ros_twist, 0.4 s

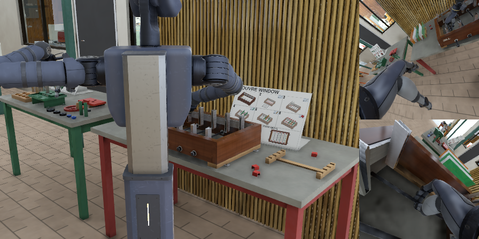R 656 -70 45, -1 0 -100, 67 75 -1, 4, tips 15 37 124, 24 57 125, 7 57 126, -9 40 59, -21 40 53. L 341 419 333, 0 0 -100, -95 30 0, 96, tips 15 12 123, 21 -106 124, 4 -106 125, -13 -107 122, -28 -104 102. Base. Camera -1283 -148 683, 96 3 -28, 3 -100 -1

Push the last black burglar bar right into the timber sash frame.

right_twist: {linear: {x: 0.062, y: -0.056, z: 0.001}, angular: {x: 0.00, y: 0.00, z: 0.00}}
right_gripper: {position: 0.000}
right_thumb: {thumb_x: 0.000, thumb_y: 0.000, thumb_z: 0.000}
right_index: {index_x: 0.000, index_y: 0.000, index_z: 0.000}
right_middle: {middle_x: 0.000, middle_y: 0.000, middle_z: 0.000}
right_ring: {ring_x: -0.002, ring_y: 0.004, ring_z: -0.004}
right_little: {little_x: -0.001, little_y: 0.004, little_z: -0.007}
left_twist: {linear: {x: 0.000, y: 0.000, z: 0.000}, angular: {x: 0.00, y: 0.00, z: 0.00}}
left_gripper: {position: 0.096}
left_thumb: {thumb_x: 0.000, thumb_y: 0.000, thumb_z: 0.000}
left_index: {index_x: 0.000, index_y: 0.000, index_z: 0.000}
left_middle: {middle_x: 0.000, middle_y: 0.000, middle_z: 0.000}
left_ring: {ring_x: 0.000, ring_y: 0.000, ring_z: 0.000}
left_little: {little_x: 0.000, little_y: 0.000, little_z: 0.000}
cmd_vel: {linear: {x: 0.000, y: 0.000}, angular: {z: 0.000}}
